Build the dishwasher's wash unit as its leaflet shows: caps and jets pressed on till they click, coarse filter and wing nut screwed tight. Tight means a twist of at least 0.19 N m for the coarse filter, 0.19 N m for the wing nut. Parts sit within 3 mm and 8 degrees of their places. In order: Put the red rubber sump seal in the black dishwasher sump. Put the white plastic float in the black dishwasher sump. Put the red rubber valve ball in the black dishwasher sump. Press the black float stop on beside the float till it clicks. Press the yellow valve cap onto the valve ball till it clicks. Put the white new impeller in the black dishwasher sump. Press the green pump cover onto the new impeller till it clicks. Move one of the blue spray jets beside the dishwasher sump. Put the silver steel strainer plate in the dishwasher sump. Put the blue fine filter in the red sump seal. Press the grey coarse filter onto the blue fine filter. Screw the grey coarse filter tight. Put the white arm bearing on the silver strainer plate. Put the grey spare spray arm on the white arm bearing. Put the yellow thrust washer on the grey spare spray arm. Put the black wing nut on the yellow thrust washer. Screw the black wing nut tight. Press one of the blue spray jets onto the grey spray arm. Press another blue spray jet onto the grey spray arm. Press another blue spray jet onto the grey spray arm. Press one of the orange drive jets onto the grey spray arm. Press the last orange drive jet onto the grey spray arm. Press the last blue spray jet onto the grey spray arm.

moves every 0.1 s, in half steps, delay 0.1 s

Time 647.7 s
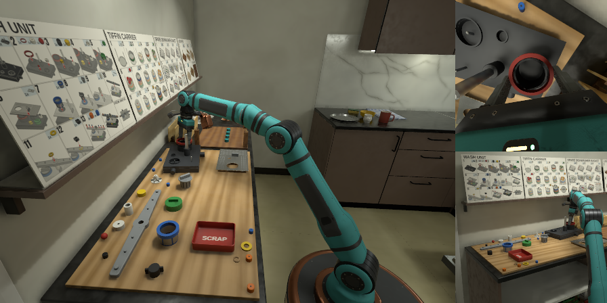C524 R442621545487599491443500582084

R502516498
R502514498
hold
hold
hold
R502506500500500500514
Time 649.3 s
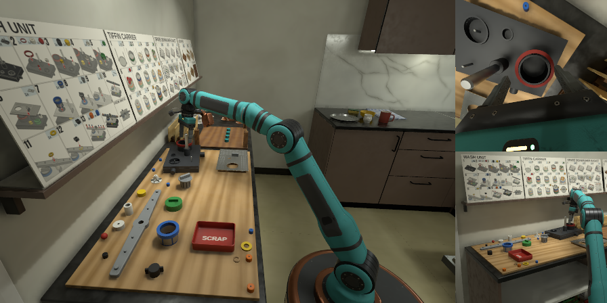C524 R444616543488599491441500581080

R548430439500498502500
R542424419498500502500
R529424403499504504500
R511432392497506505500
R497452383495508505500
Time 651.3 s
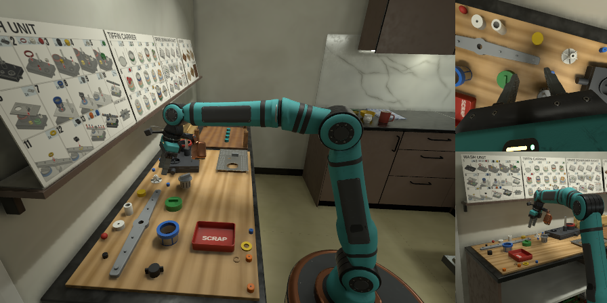C524 R436614451471595487459500591052

R444532372499508504500
R440532373499510504500
R437534375499508504500
R435534378496508503500
R437538385498508502500
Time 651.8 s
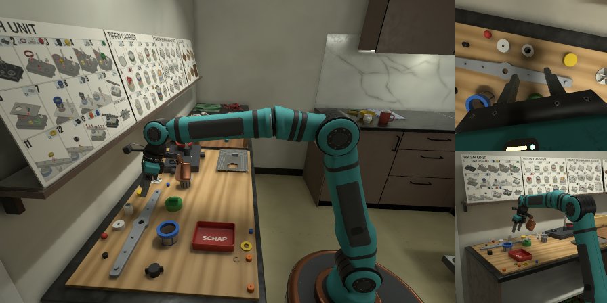C524 R423622422467594488465499594052

R441542397
R451542417500504500500
R460542438500502498500
R475534462
R484524477
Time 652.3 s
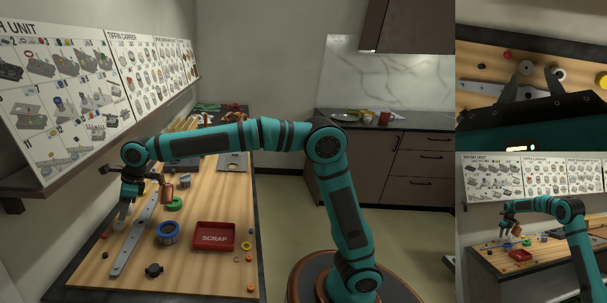C524 R412631404467594489469500595052

R494512489
R497506494500500500500
hold
hold
hold
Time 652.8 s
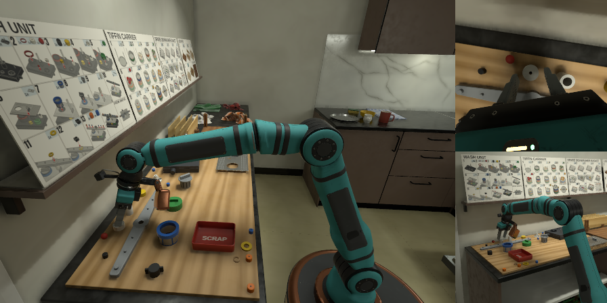C524 R410633402467594489469500595052

R502498500
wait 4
R502498502
hold
hold
R502506500
R502516498
R499526494
R495530495
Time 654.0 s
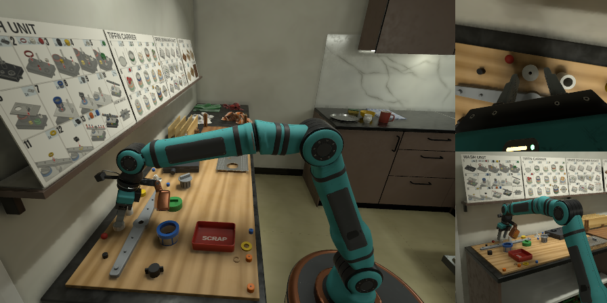C524 R410635402467594489469500595052

R493526495
R493520497
R498510498
R500504500
R502500500
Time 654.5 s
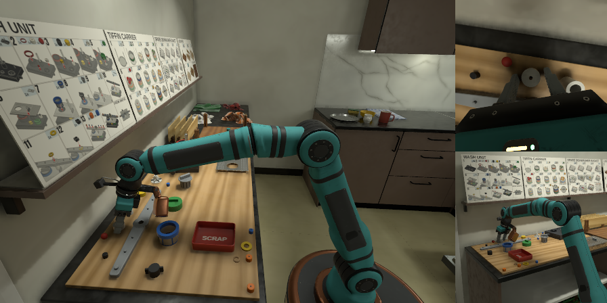C524 R409640401467594489469500595052

R502500500500500500474
hold
hold
hold
R500496500
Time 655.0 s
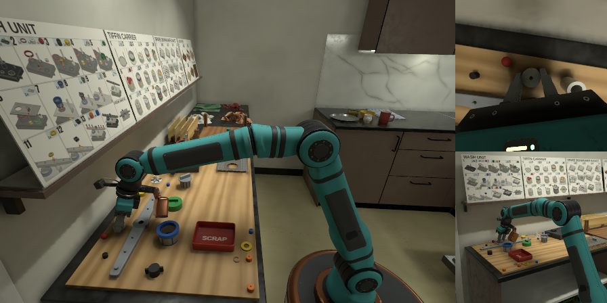C524 R409640401467594489469500595035

R502486502
R505472503
R514460510
R524454518
R536454530
R543458537
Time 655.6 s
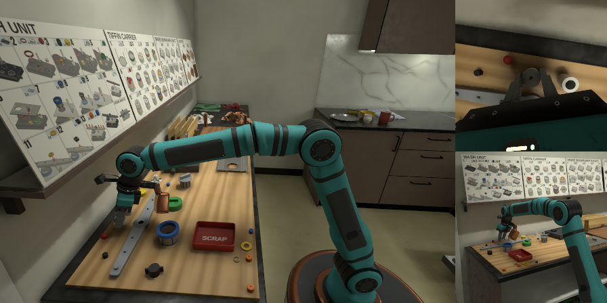C524 R410636403467594489469500595035

R542466541500502500500
R535472538
R523482526
R513490514
hold
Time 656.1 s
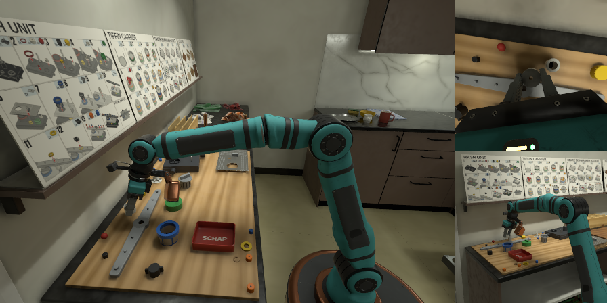C524 R417629410467594489470500595035

hold
hold
R509494519498500502500
R517492540
R529488570
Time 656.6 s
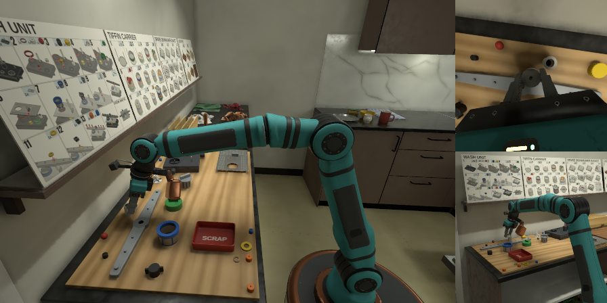C524 R418629412467594489470500595035

R539484594
R547482613
R551480625
R552480629
R550480631502500498500
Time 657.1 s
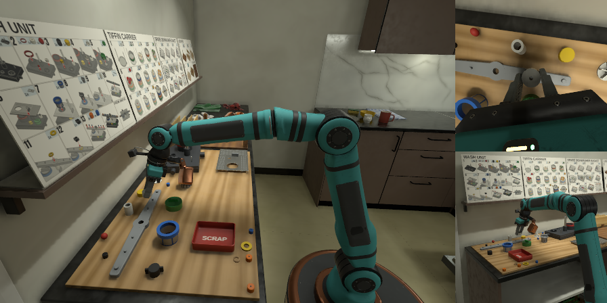C524 R427626432466593489470501595035

R552480631
R552480631
R552480631
R552480631
R552480631
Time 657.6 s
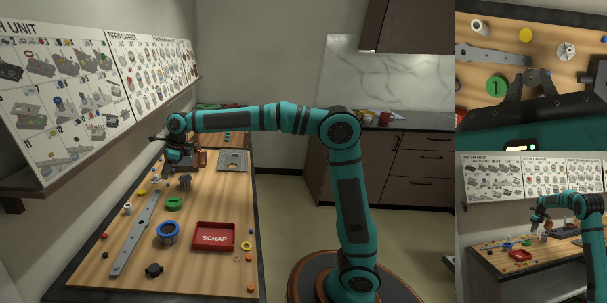C524 R437623459467594489469501595035

R552480631
R552478629
R552478629
R552480629
R551482625
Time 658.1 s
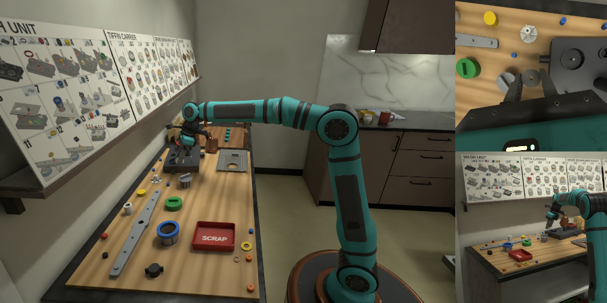C524 R447619485467594489469501595035

R544486608
R536488589
R527496558
R517500536
R509502517
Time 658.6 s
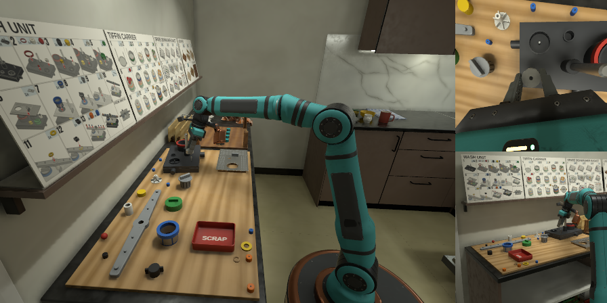C524 R455617505467594489469501595035

R505502507
R502502502500498500500
hold
R502498498
hold
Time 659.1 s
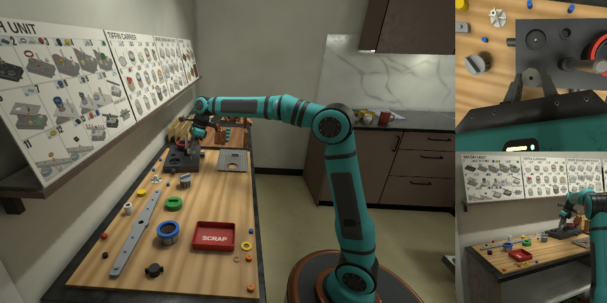C524 R456618506467594489469501595035

hold
hold
hold
R501496496
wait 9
R503508495
R503520495502500500500
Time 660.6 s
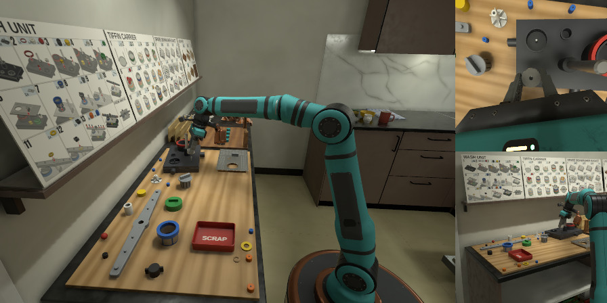C524 R455618506467594489469501595035

R503524495
R503522495
R504518497
R502520498
R502528498
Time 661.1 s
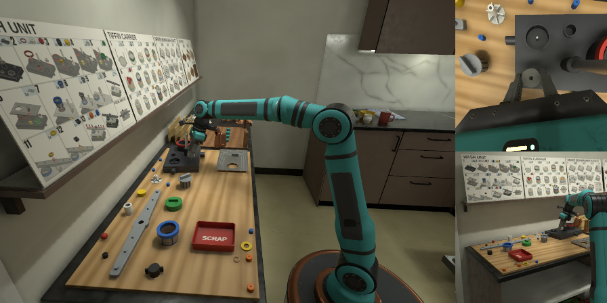C524 R456623505467594489469500595035

R502536498
R502534498
R502524498
R502512498
hold
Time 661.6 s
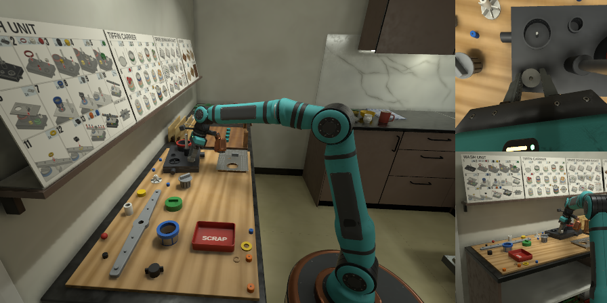C524 R456629505467594489469500595035

hold
hold
R502498498500500500514
R502498498500500500511
hold
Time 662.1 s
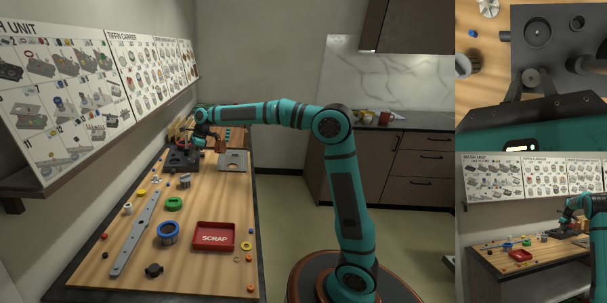C524 R456630505468594489469500595035

hold
R502494500
R502478500
R501462496
R493452485502494498500
R484452470503486495490
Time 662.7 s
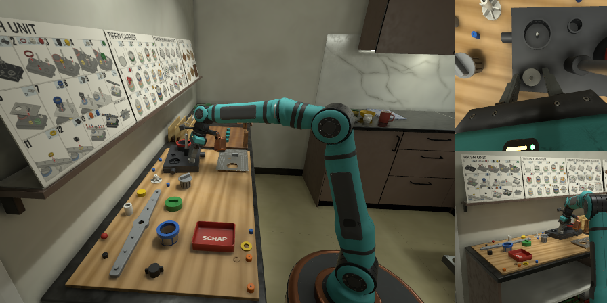C524 R456628505468594489469500595046

R477462453504478491500
R473474438506470487500
R472486414511460482500
R475494393514452477500
R477498374518448474500
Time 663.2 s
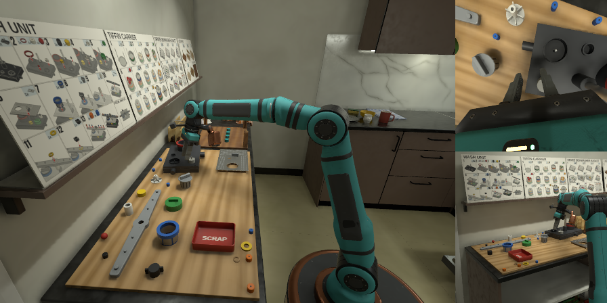C524 R451621496476596488454500589036

R478500368520446476500
R478502366522444476500
R478506366522442478500
R478508366525442479500
R476508366527442483500
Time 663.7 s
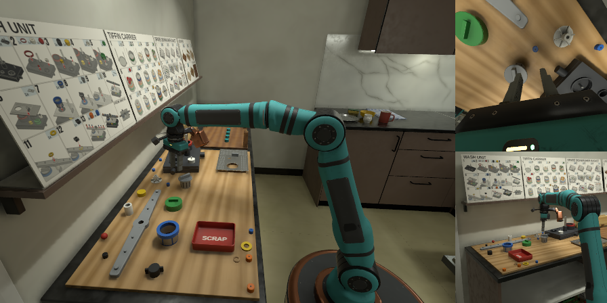C524 R446622470497600497424499565036

R474508368530442484500
R472508369530442486500
R470512369531442490500
R468512370531442492500
R464512370532444496500
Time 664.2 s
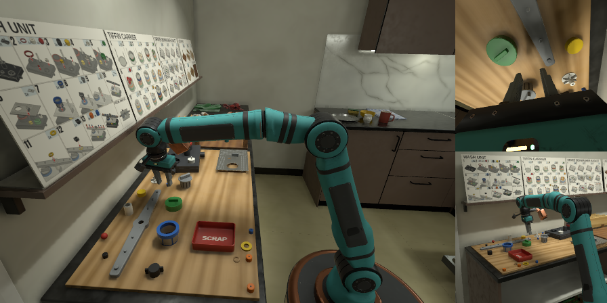C524 R439625441505598521403500525036

R458514371532444498500
R453514372533446500500
R447514375531448503500
R441514377529452505500
R434514380528456507500
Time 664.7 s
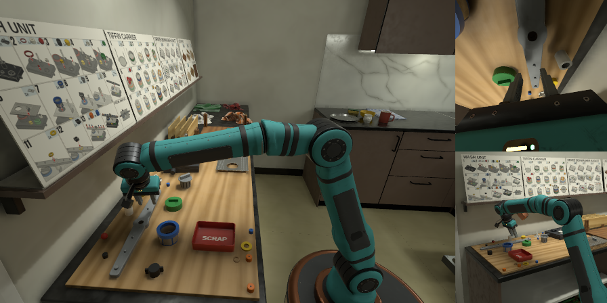C524 R429628416494590542401500486036

R428514383526460510500
R422514386522462510500
R425514400518468507500
R430514419511476506500
R437516446503486504500
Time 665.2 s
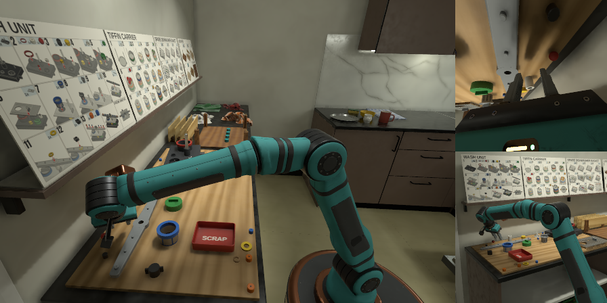C524 R414631393477582553408500461036

R445516467496492501500
R461512485494498499500
R473508495
R486504499
R492502501498500500500
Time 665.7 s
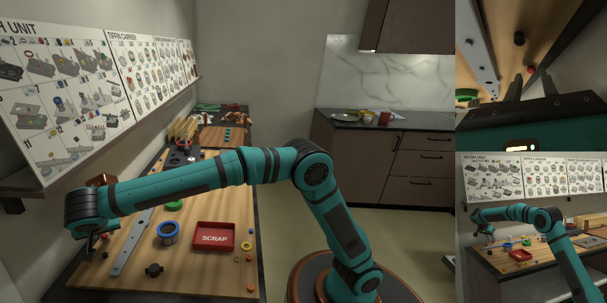C524 R405634387475582551410500457036

hold
R500500502
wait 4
R503496506
hold
hold
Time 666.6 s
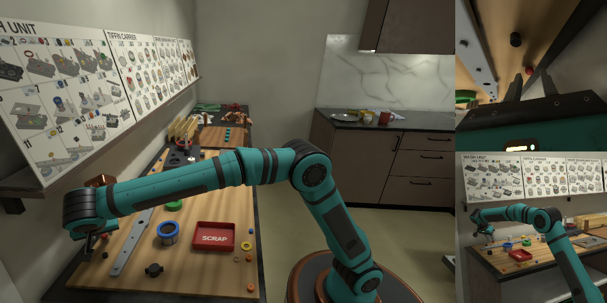C524 R404635387475582551410499457036

R501498504
hold
hold
hold
R501500508
R501504514500500498500
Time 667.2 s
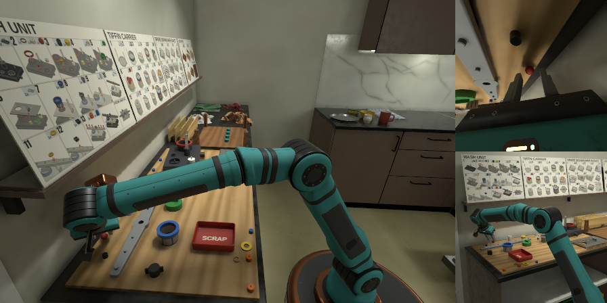C524 R404635388475582551410499457036

R499510518
R499512518
R499514514
R498512513
hold
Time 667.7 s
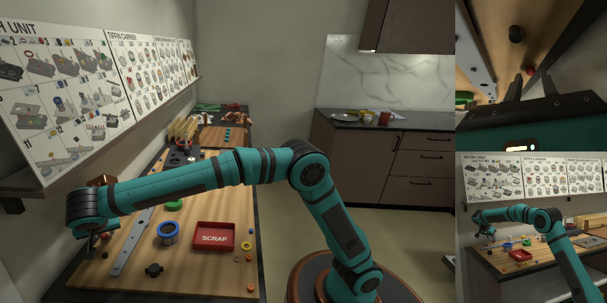C524 R403637390476583551410500457036

R499504506
hold
R500498502500500500476
hold
hold
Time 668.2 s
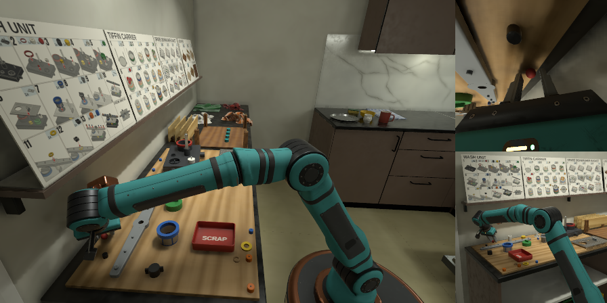C524 R403639391476583551410500457035

hold
R502490502
R503480504
R510474510500500502500
R519472525503500504500
R530474541505500503500
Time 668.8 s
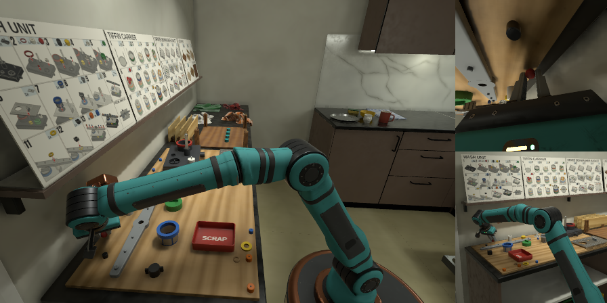C524 R403637392476583551410500457019

R538478554507500503500
R545478567
R550472576
R549470579502502502500
R543472567
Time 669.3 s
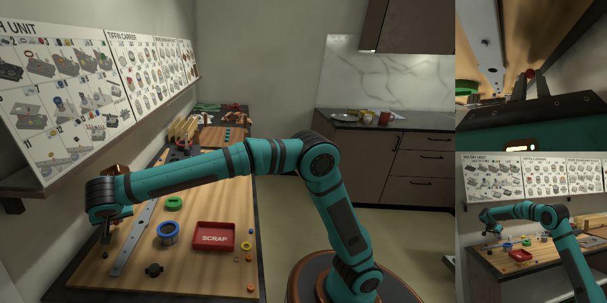C524 R409633400474581553410500457019

R529480550
R517488527500502500500
hold
hold
hold
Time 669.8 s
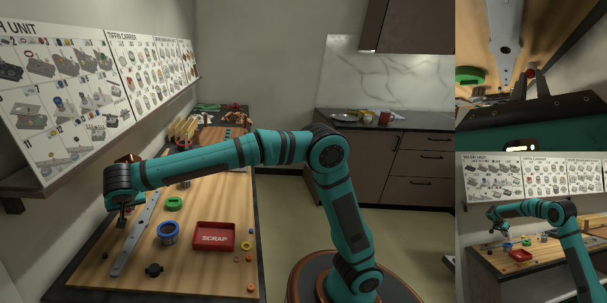C524 R416629411474580554410500457019

hold
R515490514500502498500
R526482532498502498500
R534474563498504498500
R535472593498506500500
R531476616498508500500
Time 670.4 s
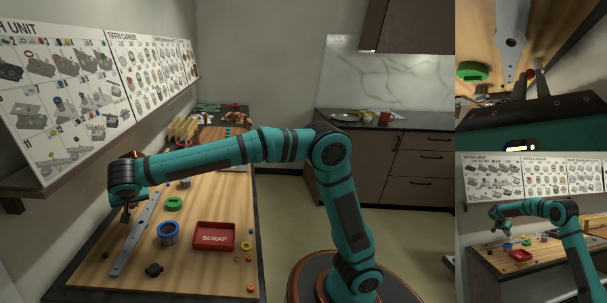C524 R419627416476581554409500459019

R528478631
R523484638500506498500
R519486641500506498500
R517486641500508500500
R517486641500508500500
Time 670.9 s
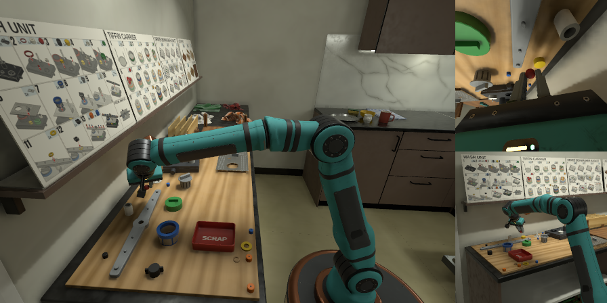C524 R424624441479582554407500463019

R515486640500506500500
R515488640500506500500
R513490640500506500500
R513490642500506500500
R512490642500506500500
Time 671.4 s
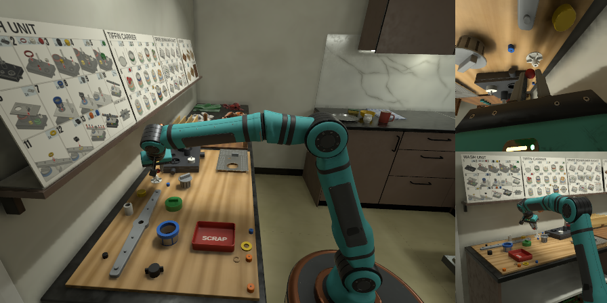C524 R427622470482582554406500467019

R511490640500508500500
R511492640
R511492640502508500500
R511492638
R510492634500506500500
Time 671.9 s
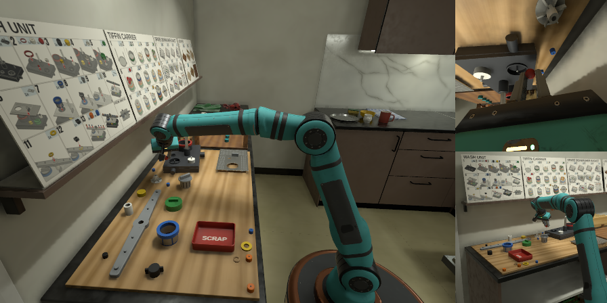C524 R429621496484583554404500471019

R507496617500506500500
R507498596
R505502564
R505504538
R503504518
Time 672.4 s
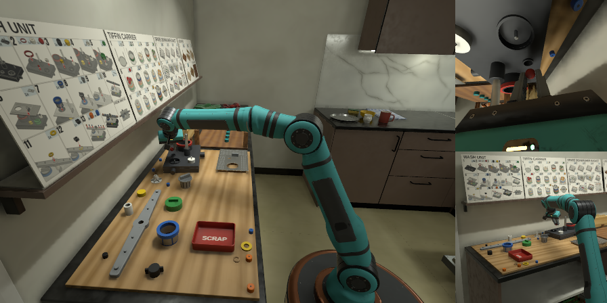C524 R430621521486583554403500475019

hold
hold
hold
R502498498
hold
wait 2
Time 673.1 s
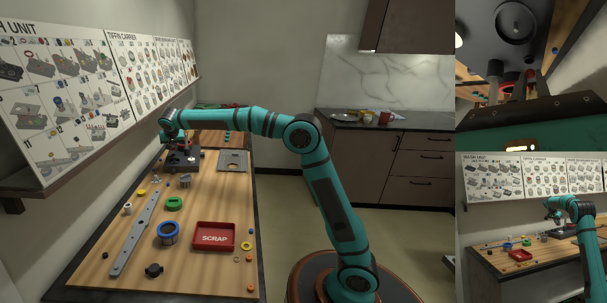C524 R431622524486583554403500475019

hold
R501496494
hold
hold
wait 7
R504510499500502502500
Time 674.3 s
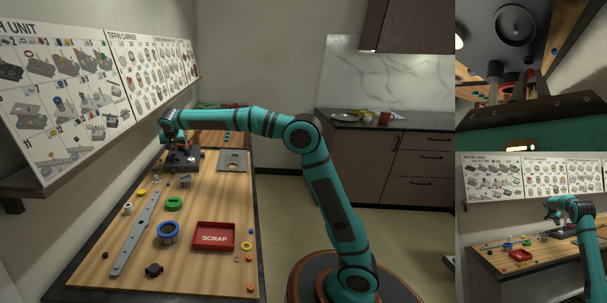C524 R430622523486583554403500475019

R502522500
R502526500
R502522500
R502518500
R502514498
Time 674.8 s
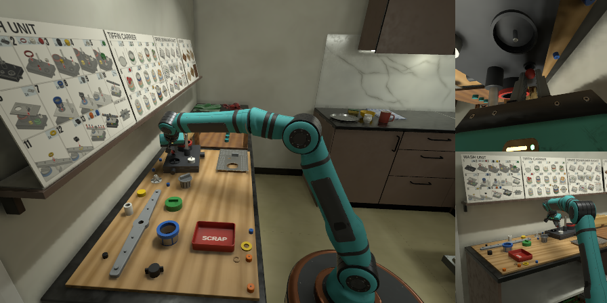C524 R430626524486583555403500476019

R502510498
hold
hold
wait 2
R502496498500500500515
R502496498500500500511
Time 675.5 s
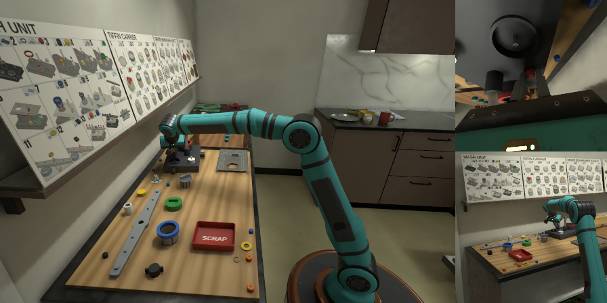C524 R430628524486583555403500476019

hold
hold
R503490495
R503478493
R500470478500498500500
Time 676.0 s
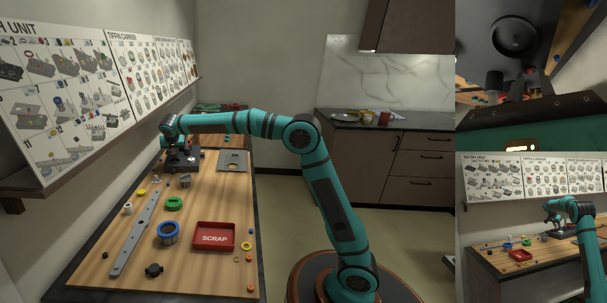C524 R430628523486583555403500476030

R498470456500496500500
R493478428498494500500
R493488404498492498500
R492496386496490499500
R489502370496488499500
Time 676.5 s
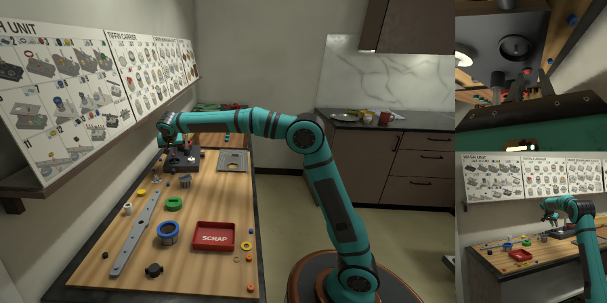C524 R429624514485583554404500473030

R487502360494486499500
R488502356494486499500
R488504354493486497500
R488506354493486497500
R488504354493486497500
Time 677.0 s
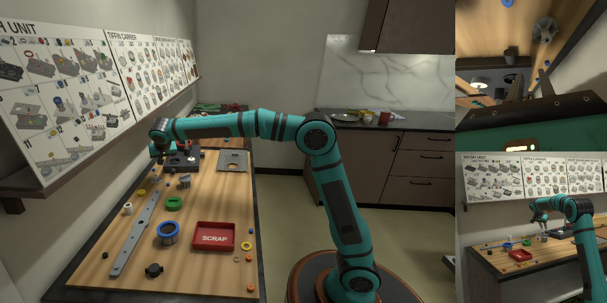C524 R426625487481585549406500465030

R488502354494486499500
R488502354496486499500
R488502354495486497500
R488500354493486497500
R490500355493486497500
